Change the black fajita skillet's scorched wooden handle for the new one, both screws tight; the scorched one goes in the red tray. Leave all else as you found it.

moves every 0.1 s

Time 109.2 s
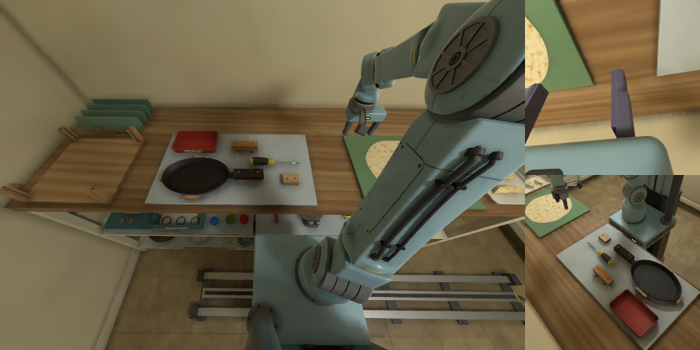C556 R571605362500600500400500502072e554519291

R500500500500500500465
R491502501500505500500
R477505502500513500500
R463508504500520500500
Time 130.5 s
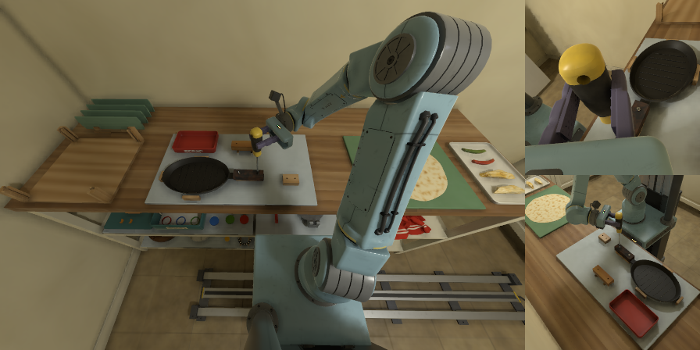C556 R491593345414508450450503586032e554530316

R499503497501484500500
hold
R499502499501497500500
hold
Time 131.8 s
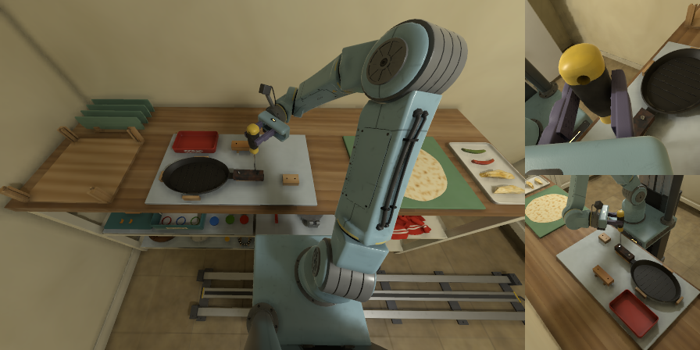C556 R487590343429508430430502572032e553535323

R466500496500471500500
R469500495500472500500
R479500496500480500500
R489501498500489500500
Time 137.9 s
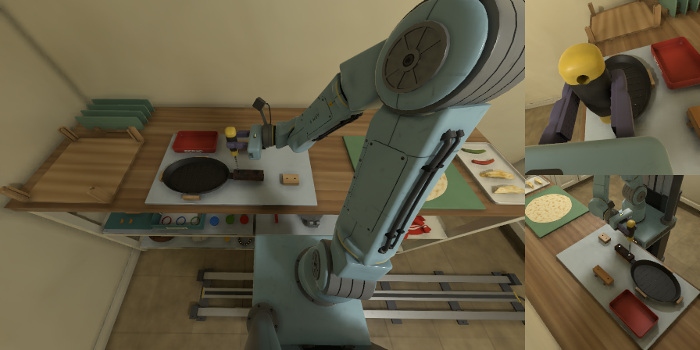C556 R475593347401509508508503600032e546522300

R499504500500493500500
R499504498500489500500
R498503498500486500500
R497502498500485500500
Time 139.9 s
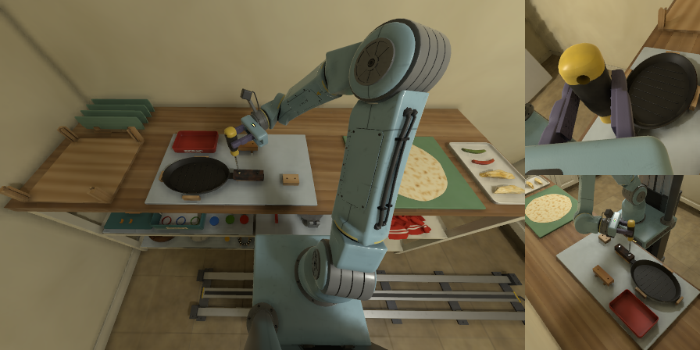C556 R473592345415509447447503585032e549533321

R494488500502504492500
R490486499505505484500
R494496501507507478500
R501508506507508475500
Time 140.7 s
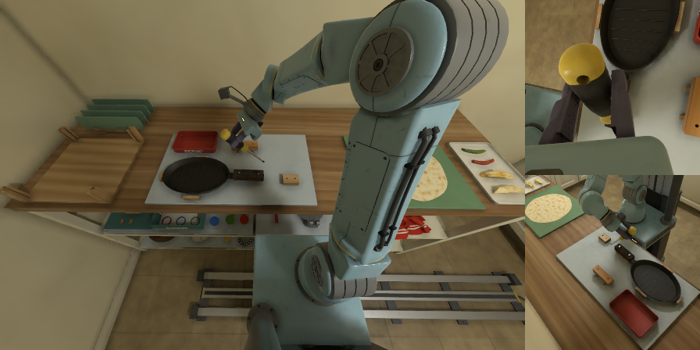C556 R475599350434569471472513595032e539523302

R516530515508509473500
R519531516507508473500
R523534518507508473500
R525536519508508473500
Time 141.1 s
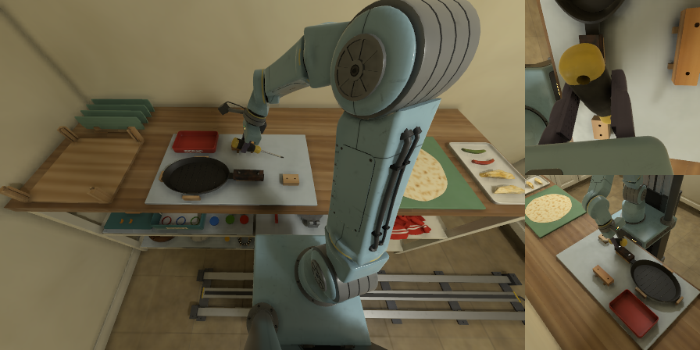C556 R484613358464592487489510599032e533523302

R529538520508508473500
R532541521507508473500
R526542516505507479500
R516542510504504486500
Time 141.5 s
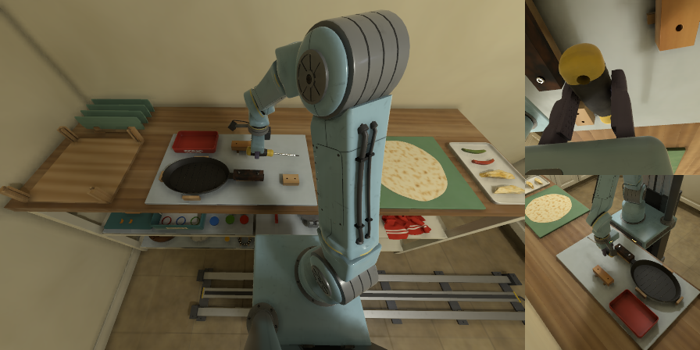C556 R496631365496600498502502600032e524528308

R508535504502502492500
R503527501501501496500
R501518499500501498500
R500513500
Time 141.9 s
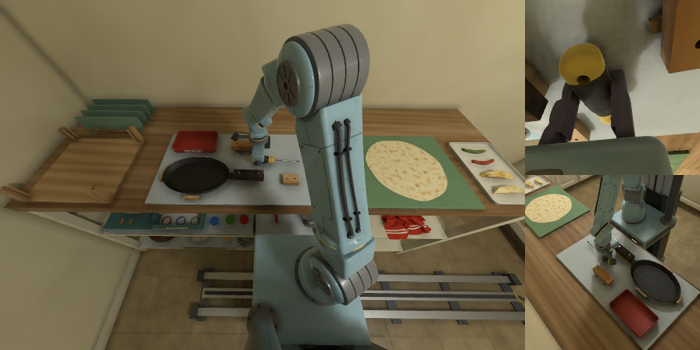C556 R497642366502600500504500600032e518532313

R500509501500500499500
R500507500500500499515e500503505
R500505499
hold
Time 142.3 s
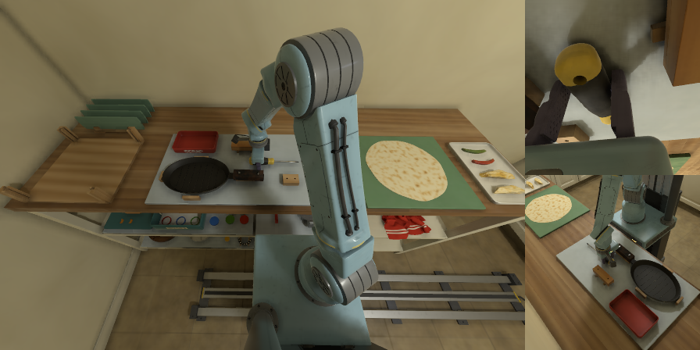C556 R497644366503600500504500600045e518534315

hold
hold
hold
R500486501
R499472500500501500470
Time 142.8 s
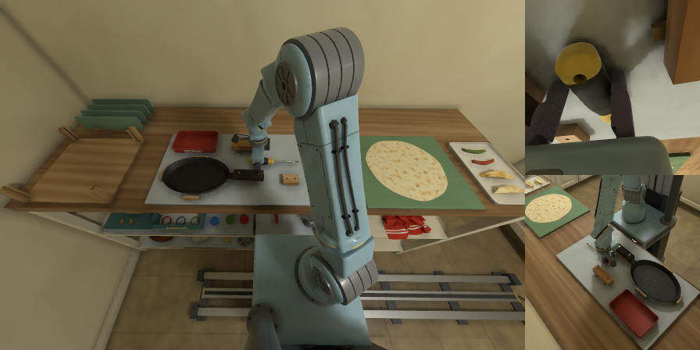C556 R497642366503600499504500600047e518533314

R491469490500506500500
R482473478500513500500
R474483468500518500500
R471492464500520500500
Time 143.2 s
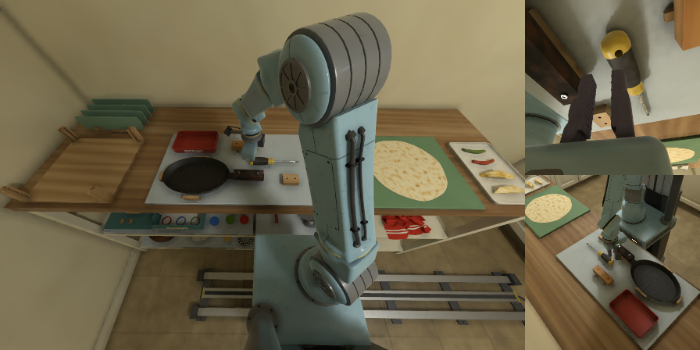C556 R490631358503600499521500598017e518527304

R473498467500519499500
R479499473500515500500
R485502481500511502500
R490504488501507503500
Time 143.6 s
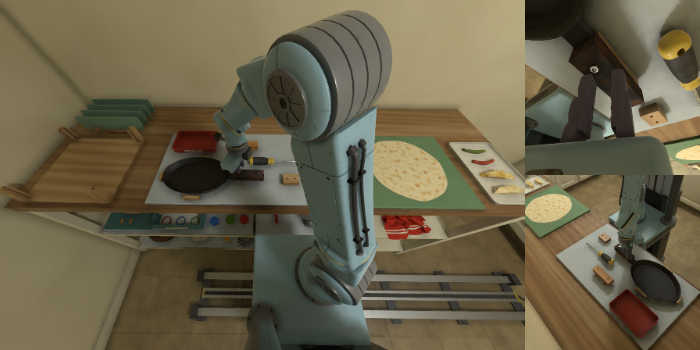C556 R480630346502600499544500590017e514526296

R495503495501503502500
hold
hold
R500503499
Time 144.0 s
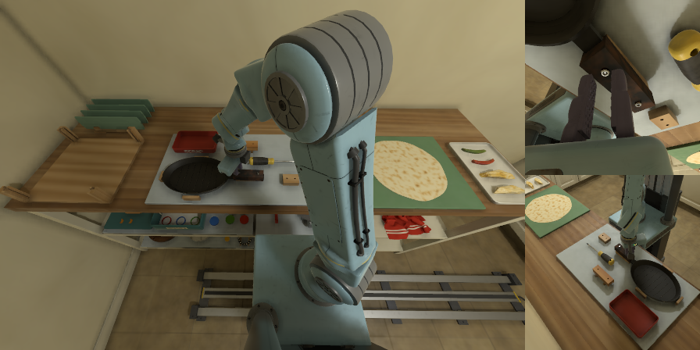C556 R479631345500600500546500589017e514525295

R500506498
R500507498
R500505499500500500483
R500503499
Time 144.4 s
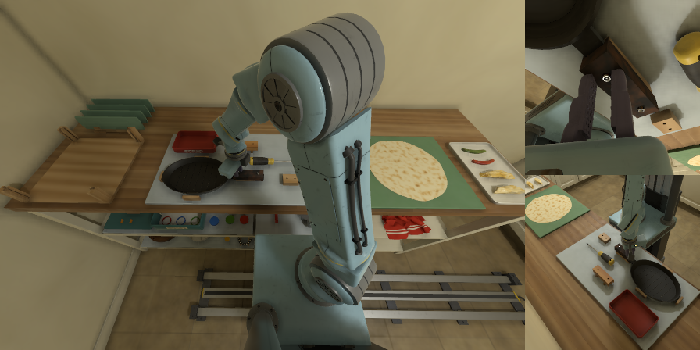C556 R479634344500600500546500589014e513526296

R499502499500497500500
R499501499500483500500
R498501500500467500500
R498501500500454501500
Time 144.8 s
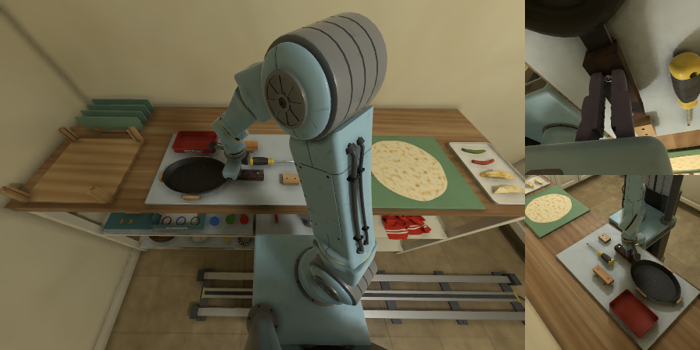C556 R478634344500600500514500599007e514526297

R498501500500446501500
R498501500500444500500
R498501499500443500500
R498500499500443500500
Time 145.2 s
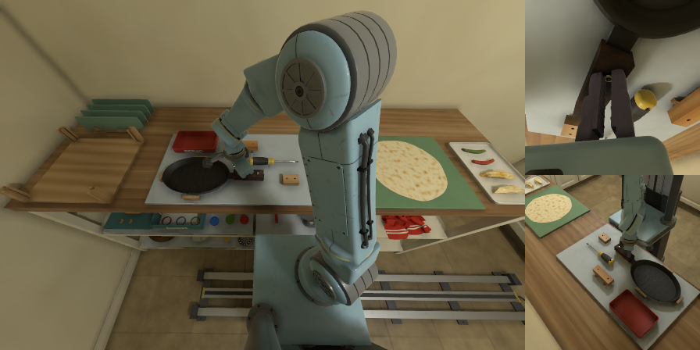C556 R478634344500600499436500576007e518526301

R498500498501444500500
R499500498501443500500e512502510
R499500498500444500500
R499500498500444500500
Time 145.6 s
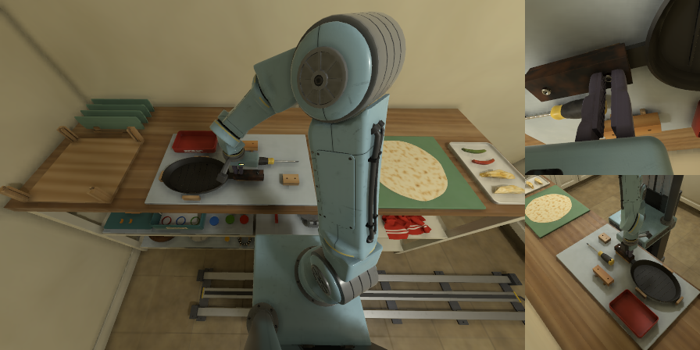C556 R477634343500600500400500501007e523527305

R500500498500445500500
R500500498500444501500
R501500498500444501500
R501500499501445501500
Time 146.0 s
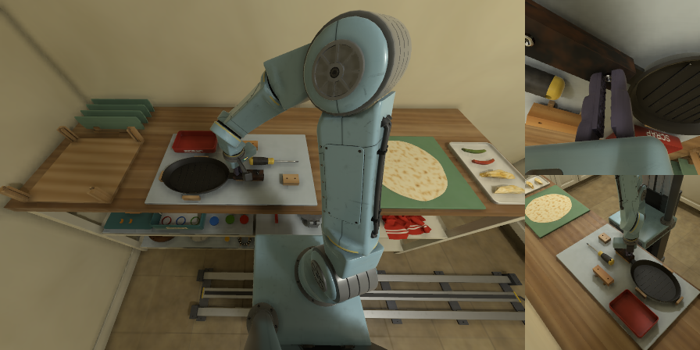C556 R477634342500600499426499433007e527528309

R501500499501444500500
R501500499501445500500
R502500500500444501500
R502500500500443501500e516506515
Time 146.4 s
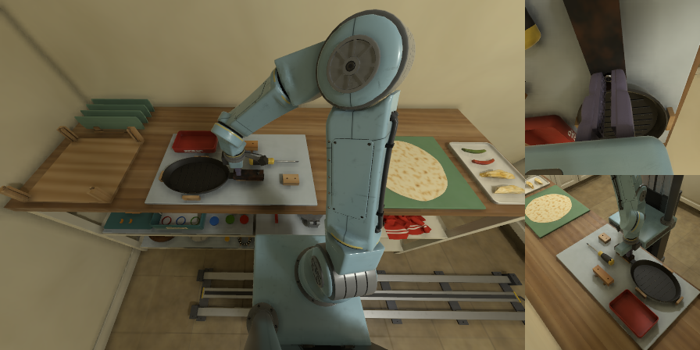C556 R478634342500600500512500401007e532529313

R502500500500445500500
R501500501500444500500
R501499501500445501500
R501499502500445501500
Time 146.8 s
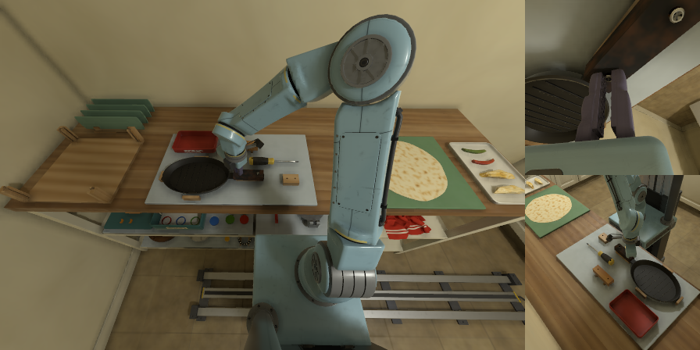C556 R479634342500600500583500444007e539532320

R501499502500451501500
R501499501500460501510
R501499501500476500500
R502499500500495500500
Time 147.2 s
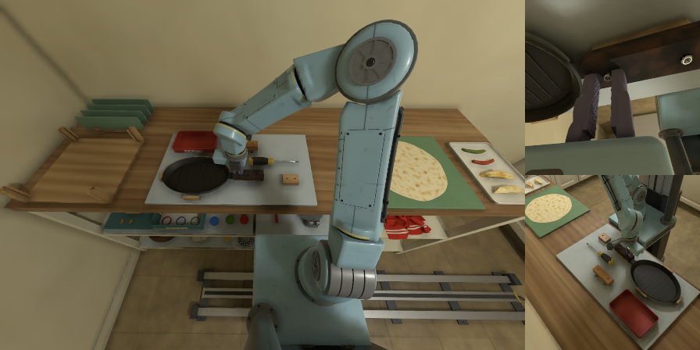C556 R479634343500600500599500489017e542535324

R502499499500516500500
R502499497500534500500
R500499496500545500500e492492488
R499500496499551500500
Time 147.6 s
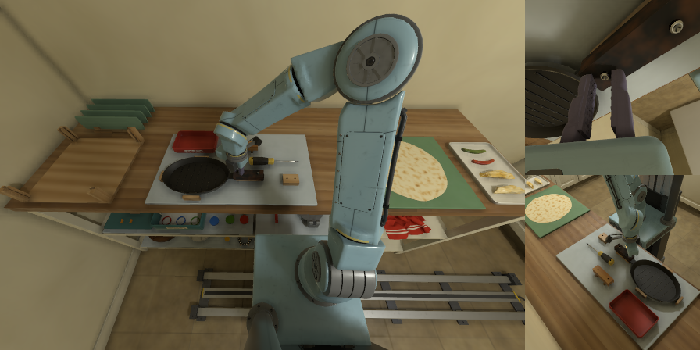C556 R480633342500600500580500440017e541532320

R498500497499554500500
R496500497500556500500
R496500498500555500500
R496500499500555499500
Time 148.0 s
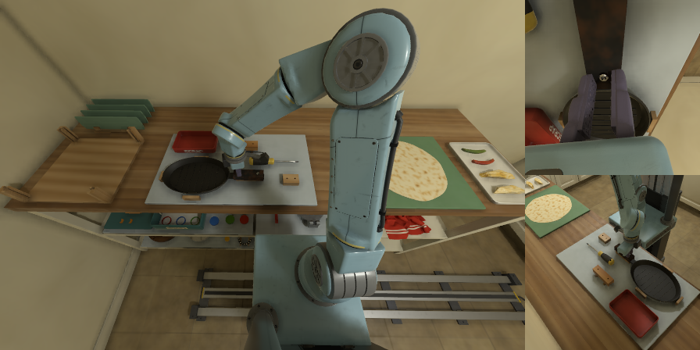C556 R478633341499600500508500400017e534529314

R496500501500556499500
R496500501500556500500
R496500502500556500500
R496500502499555500500
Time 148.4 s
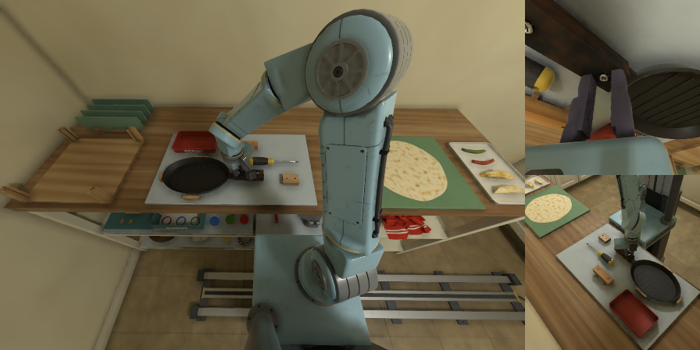C556 R477633341500600500431500428017e528527309

R497500503499556500500
R499500504500556500500
R499500504500556499500e491500494
R500500504499557499500
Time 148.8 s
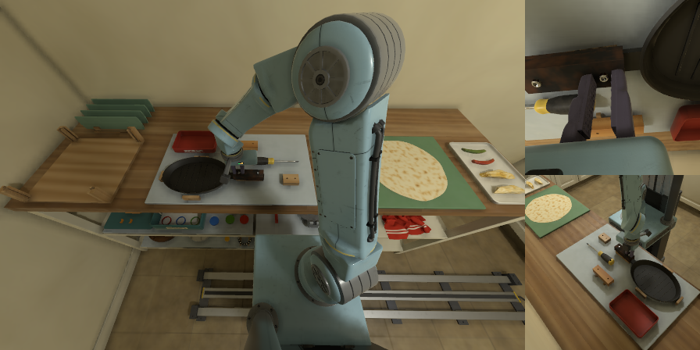C556 R476633343500600500400500506017e523527306

R501500505499558500500
R501500504500558500500
R502500503500559500500
R503500502500559500500
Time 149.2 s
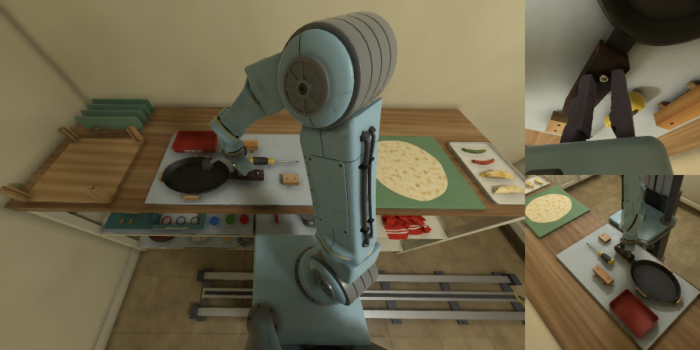C556 R477633344500600500441500581017e519526302

R504500502500559500500
R504500501499559500500
R504501500499555500500
R503501499500548500500
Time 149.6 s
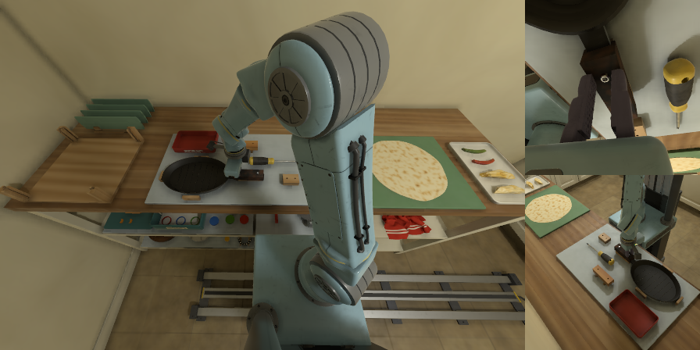C556 R478633345500600500523500597017e515526298

R502501498500536500500
R501501499500519500500
hold
R500500500
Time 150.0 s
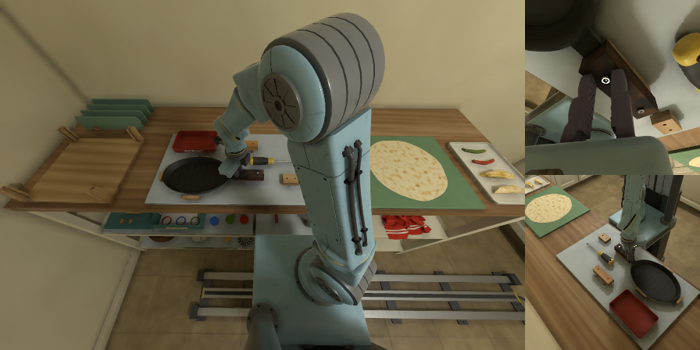C556 R479633344499600500547500588017e513526296

hold
R500500499500499500483
hold
R500500499500494500500
R500500500500478500500
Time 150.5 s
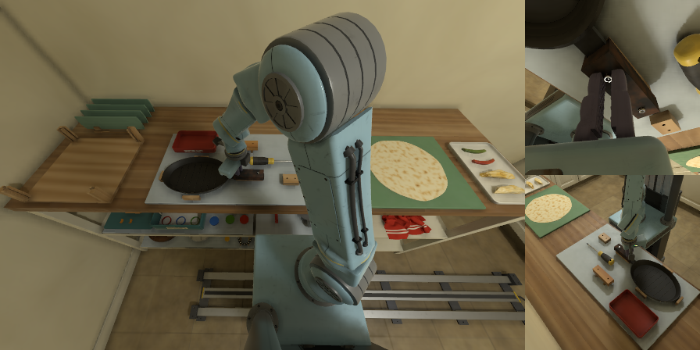C556 R479633344499600500545500589008e513526296

R499500500500462500500
R499500500500452500500
R499500500500447500500e511500511
R499500499501444500500
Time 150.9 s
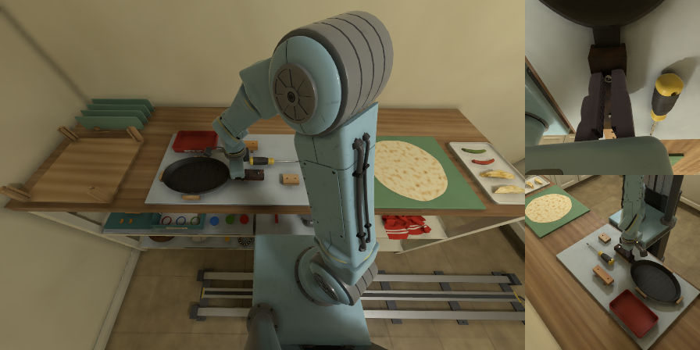C556 R478634344500600499477500597008e517526300

R499500499501443500500
R499500499500444500500
R499500498500445500500
R499500498501444500500
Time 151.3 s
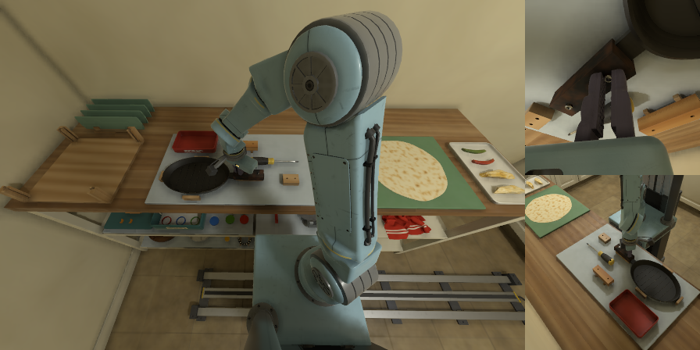C556 R477634343499600499412500547008e521526303

R500500498501444500500
R500500498500444500500
R500500498500445500500
R501500498501445500500
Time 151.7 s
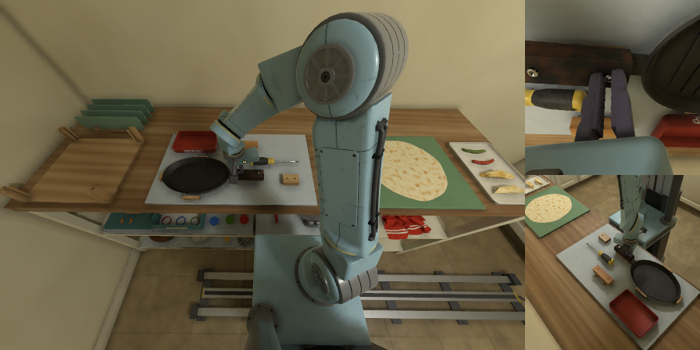C556 R477634343500600499407500463008e525527307

R501499498501445500500
R501499499500443500500e514504512
R501499499500445500500
R502499499500444501500
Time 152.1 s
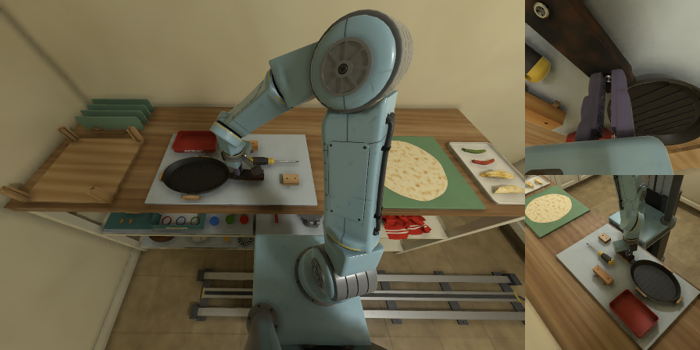C556 R478634342501600500466500406008e530528312

R502499500500444501500
R501499500500445501500
R501499500500444501500
R501499501500445501500
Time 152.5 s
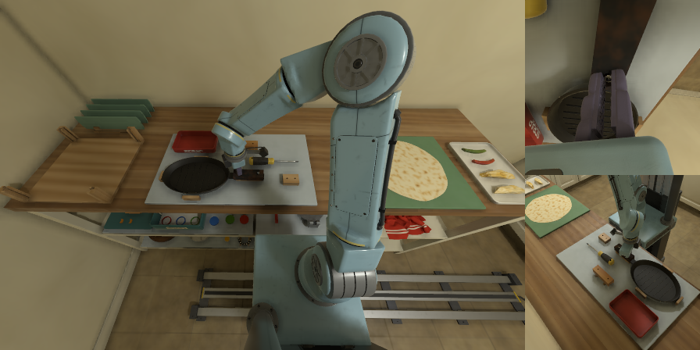C556 R479634342500600500548499412008e536531317

R501499501500444501500
R501499501500447501500e515509515
R501499501500453501500
R501499501500465501510
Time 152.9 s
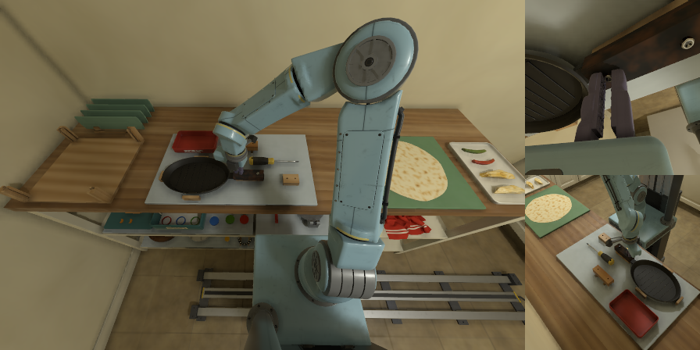C556 R479634342500600500596500473008e542534323

R501498500500482500509
R502498499500501500500
R502499499500522500500
R502499498500538500500
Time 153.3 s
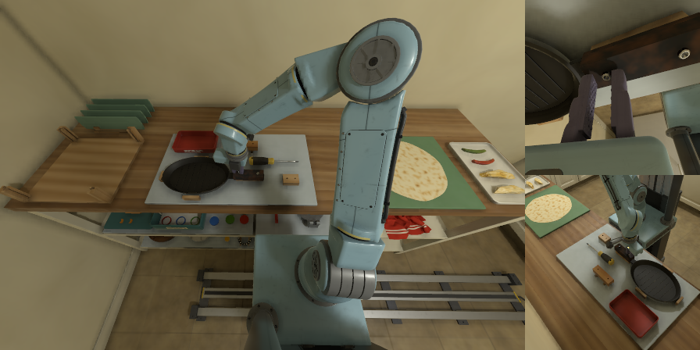C556 R480633342500600500597500475017e542534322

R500499496500548500500
R498500496500552500500
R497500497499553500500
R497500498499556500500e488494489
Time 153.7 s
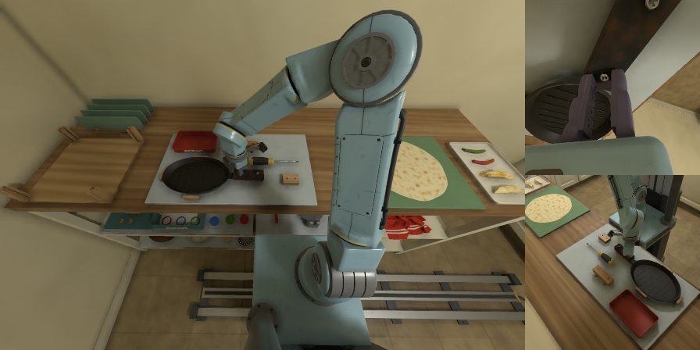C556 R479633341500600500552500415017e537530316

R496500499500556500500
R496500500500556499500
R496500500500555499500
R496500501500556500500
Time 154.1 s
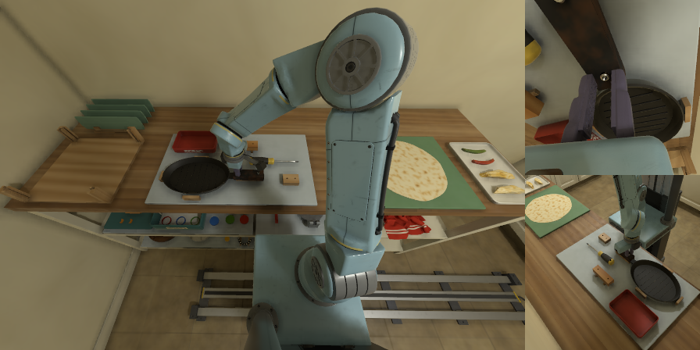C556 R478633341500600500470500404017e531528311

R496500503500556500500
R497500503500556500500
R498500503499556500500
R498500503499556500500
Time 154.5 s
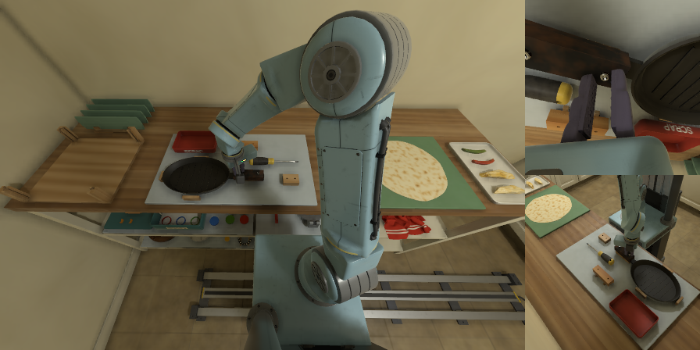C556 R476633342499600500408499460017e525527307

R499500504500556499500
R500500505500558499500e491500494
R501500504500558500500
R503500504500558500500
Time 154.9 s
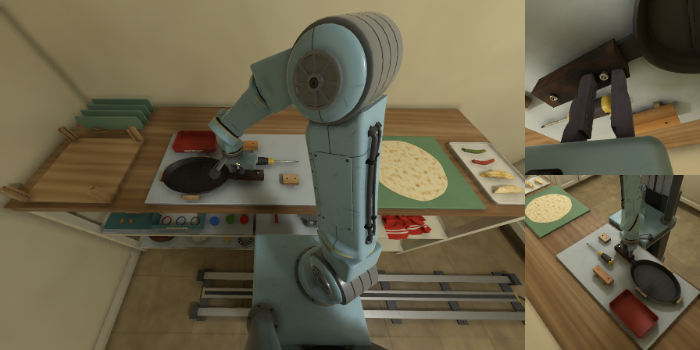C556 R476633344500600500406500534017e521527304

R503500503500559500500
R503500503499558500500
R504500502499559500500
R504500501500559500500
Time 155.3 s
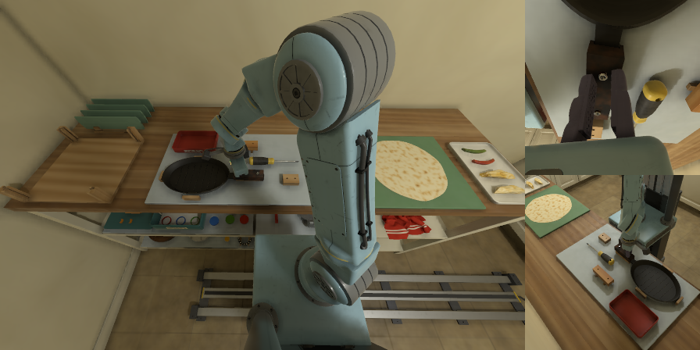C556 R478633345500600500478500597017e517526300

R504501499500554500500
R503502498500546500500
R502501498500531500500
R500500499500514500500
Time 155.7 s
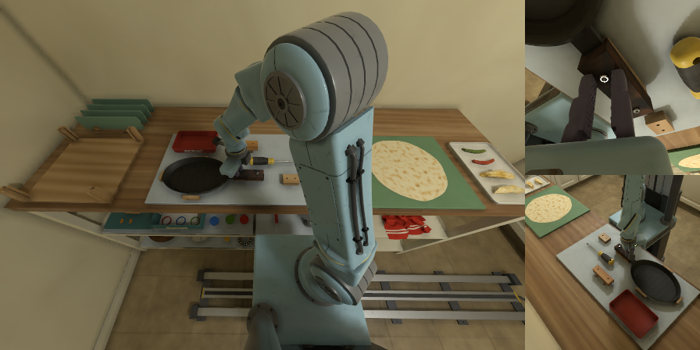C556 R479633345500600500544500590017e513526297

R500500500
hold
R500500500500499500483
R500501499
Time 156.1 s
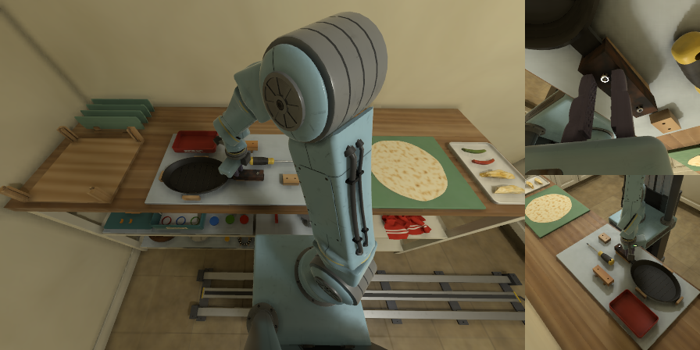C556 R479633345500600500546500589016e513526296

R499501498
R499501499500489500500
R499501500500473500500
R499501500500458500500
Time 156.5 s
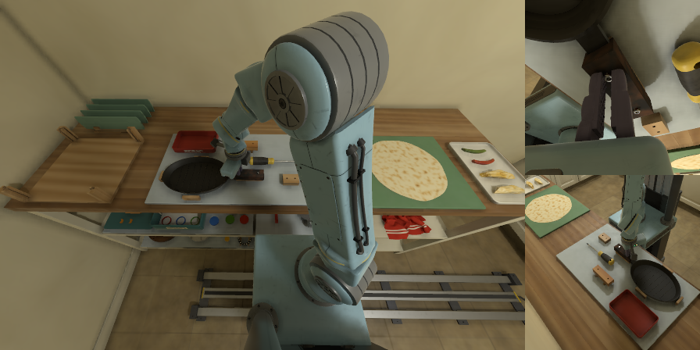C556 R479633344500600500529500596007e514526297

R498501500500449500500
R498501500500445500500e511501511
R498501499500444500500
R498501499500443500500
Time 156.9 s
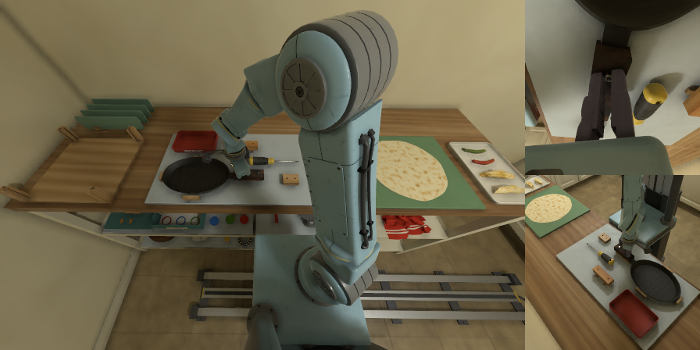C556 R478633344500600500451500587007e518526301

R498501498500444500500
R499501498500443500500
R499501498500443500500
R499501498500444500500
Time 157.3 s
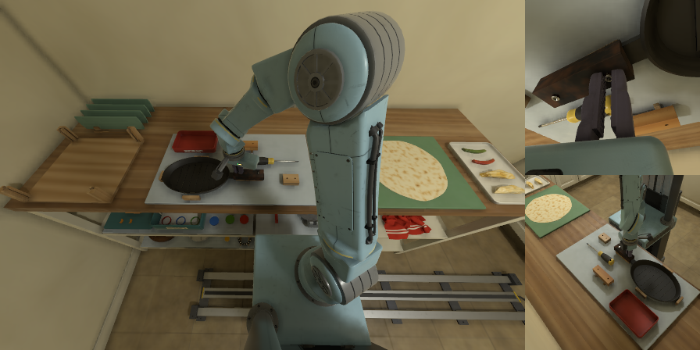C556 R477633343500600500402500520007e522527305

R500501497500444501500
R500501497500444501500
R501501498500444500500e513502512
R501500498501443500500
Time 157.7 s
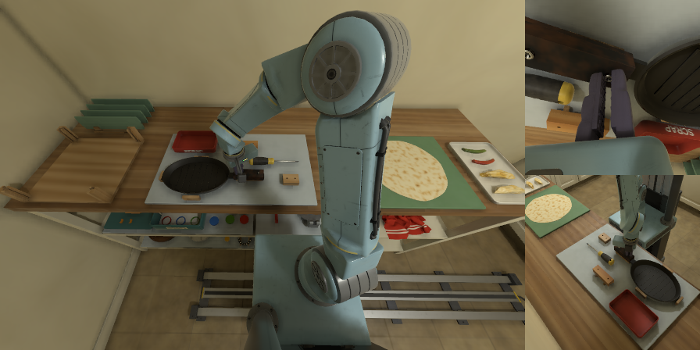C556 R478633343500600500420500440007e527527309

R501500498500444501500
R501500498500444500500
R502500499500444500500
R502500499500445501500
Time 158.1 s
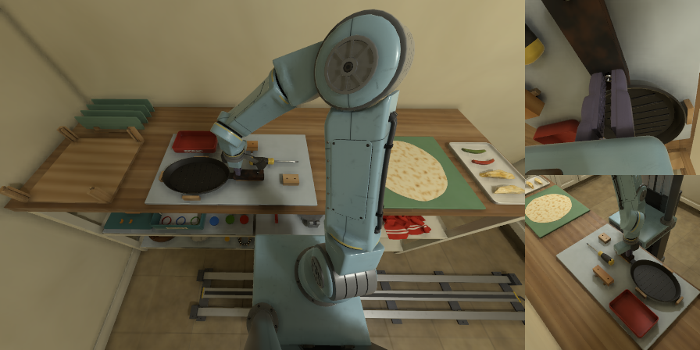C556 R478633342501600500493500400007e532529313

R502500500500444501500
R502500500500444500500
R501500501500444500500e516509516
R501500501500444501500
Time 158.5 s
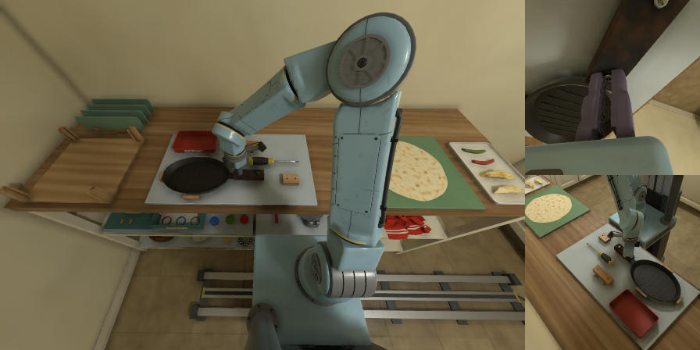C556 R479633342501600500570500429007e538532319

R501500501500448501500
R501500501500455500510
R501500501500470500500
R501499501499487500500
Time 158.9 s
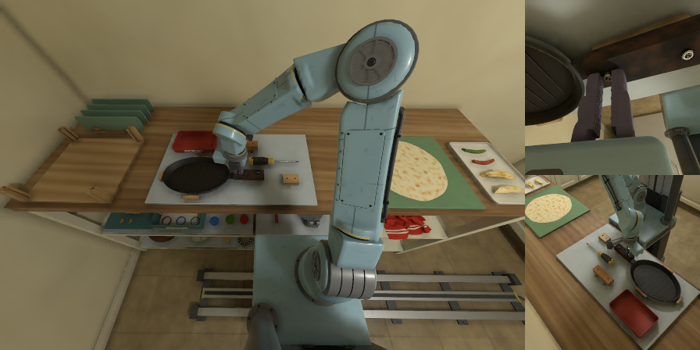C556 R479633343500600500599500486015e543535324

R502499499499508500500
R502499498500527500500
R501499497500541500500
R499499497500550500500
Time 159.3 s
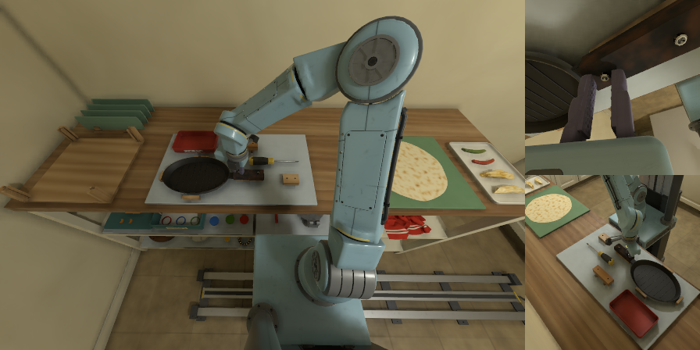C556 R480633342500600500589500455017e541533321

R498500497500554500500
R497500497500554500500
R496500498500555500500e487494489
R496500499500556500500
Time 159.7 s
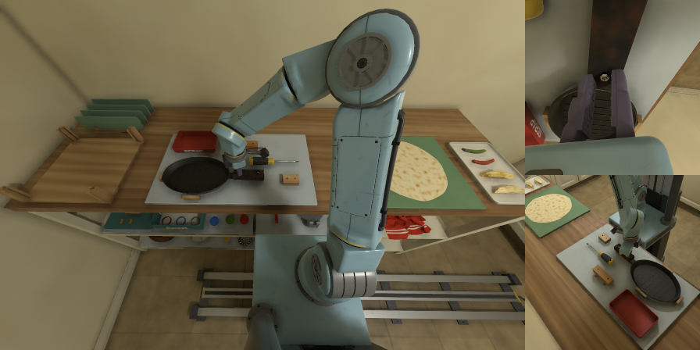C556 R479633341500600500526500404017e535529315

R496500500500555500500
R496500500500555499500
R496500501499556499500
R496500503500556500500
